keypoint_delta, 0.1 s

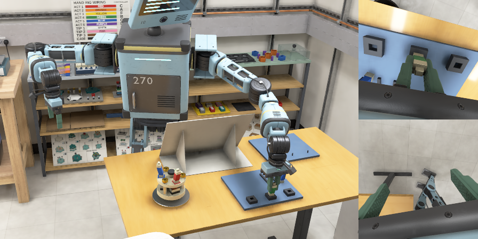R -548 849 1652, -1 100 0, -55 -1 84, 110. L 413 1004 1381, 0 100 0, -95 0 -32, 19. Base. Camera 1074, 1 45 89, 100 -2 0

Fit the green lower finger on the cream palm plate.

L500489500509500503491500497
